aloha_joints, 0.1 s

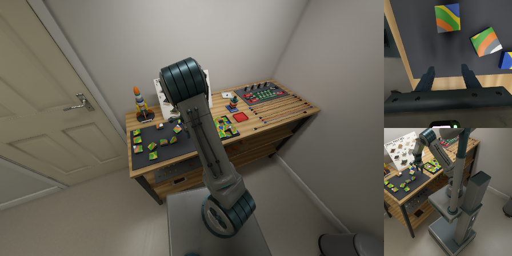R joints -28 34 -24 114 22 37 70, 517 66 68, 0 -1 -100, 99 17 0, 55. Torso joints 567. Base. Camera 0 135 715, 64 -13 -75, -19 -98 0
[-0.491, 0.602, -0.427, 1.983, 0.385, 0.638, 1.215, 0.50, 0.567, 0.000, 0.000, 0.000]

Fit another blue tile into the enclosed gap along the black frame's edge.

[-0.607, 0.620, -0.414, 1.960, 0.397, 0.640, 1.329, 0.50, 0.567, 0.000, 0.000, 0.000]
